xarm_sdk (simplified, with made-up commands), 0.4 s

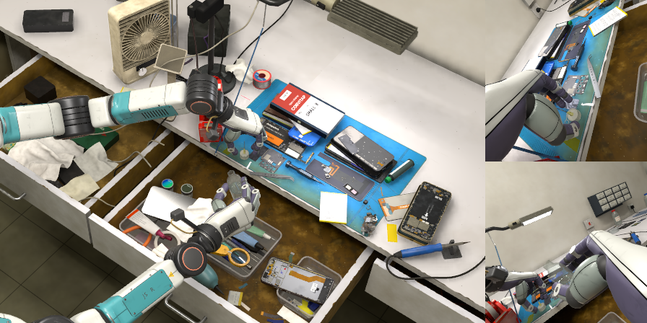R 605 347 128, -15 96 -23, 91 23 35, 27, tips 16 24 122, 22 66 123, 4 66 123, -12 65 120, -28 62 108. L 587 538 29, 0 0 -100, -92 -40 0, 33, tips 15 -23 122, 23 -72 123, 6 -72 123, -9 -31 78, -18 -32 70. Camera 786 -728 1521, -10 63 -77, 98 21 5
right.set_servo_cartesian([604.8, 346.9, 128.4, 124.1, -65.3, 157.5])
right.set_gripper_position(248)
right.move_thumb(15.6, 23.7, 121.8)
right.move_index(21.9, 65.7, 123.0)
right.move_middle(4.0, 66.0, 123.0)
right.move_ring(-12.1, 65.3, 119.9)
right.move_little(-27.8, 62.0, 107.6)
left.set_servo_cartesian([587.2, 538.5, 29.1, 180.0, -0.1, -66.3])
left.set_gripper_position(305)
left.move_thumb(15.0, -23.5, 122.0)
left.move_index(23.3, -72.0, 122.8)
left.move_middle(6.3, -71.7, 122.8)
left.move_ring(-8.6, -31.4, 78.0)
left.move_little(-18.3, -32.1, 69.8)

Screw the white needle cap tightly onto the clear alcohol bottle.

right.set_servo_cartesian([604.9, 346.8, 128.4, 124.2, -65.3, 157.4])
right.set_gripper_position(112)
right.move_thumb(18.0, 57.0, 108.6)
right.move_index(20.5, 45.5, 117.0)
right.move_middle(4.4, 56.6, 119.8)
right.move_ring(-11.5, 58.4, 118.0)
left.set_servo_cartesian([587.4, 538.4, 16.8, 180.0, 0.0, -66.3])
left.set_gripper_position(306)
left.move_index(23.2, -72.0, 122.8)
left.move_middle(6.2, -71.8, 122.7)
left.move_ring(-8.6, -31.4, 77.7)
left.move_little(-18.0, -32.4, 69.8)
